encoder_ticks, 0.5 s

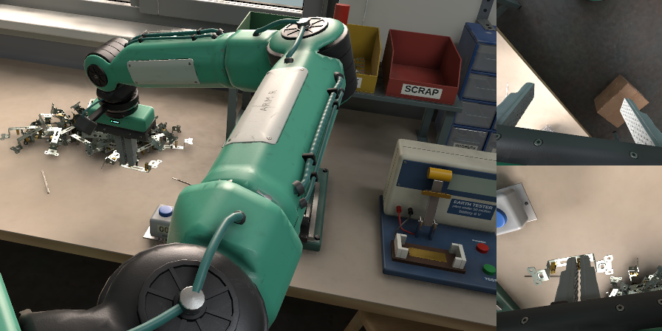R joints 109 54 -122 85 92 -71 78, 671 -454 111, 13 -13 -98, 75 66 1, 4. L joints 125 9 -98 74 -57 97 -116, 578 -29 415, 0 0 -100, 0 100 0, 110. Torso joints 534. Camera -126 -151 631, 68 -51 -53, -56 -83 7
3284,2662,658,3011,3097,1239,2933,4,3466,2155,930,2891,1404,3155,732,110,534

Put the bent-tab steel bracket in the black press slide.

3328,2855,654,3122,3034,1202,2852,0,3466,2156,929,2891,1403,3155,732,110,534
